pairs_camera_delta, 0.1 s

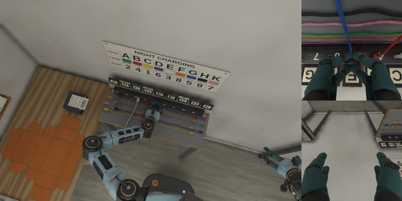R 556 244 970, 16 -24 96, -96 -26 9, 112, tips 19 -66 131, 19 66 131, -19 66 131, -19 -66 131. L 36 30 1387, 26 -58 77, -95 -29 10, 0, tips 19 8 129, 19 -8 129, -19 -6 130, -19 4 130. Base. Camera 2227, 0 -33 -94

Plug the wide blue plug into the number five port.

R: position x=+0 y=+0 z=+0 thumb thumb_x=+0 thumb_y=+0 thumb_z=+0 index index_x=+0 index_y=+0 index_z=+0 middle middle_x=+0 middle_y=+0 middle_z=+0 ring ring_x=+0 ring_y=+0 ring_z=+0 | L: position x=+1 y=-2 z=+0 rotation rx=+0.4 ry=+0.1 rz=+0.1 grip=+19 thumb thumb_x=-1 thumb_y=+12 thumb_z=+2 index index_x=+0 index_y=-12 index_z=+2 middle middle_x=+0 middle_y=-14 middle_z=+0 ring ring_x=+0 ring_y=+16 ring_z=+0 | base forward=+0 left=+0 turn_left=+0.0
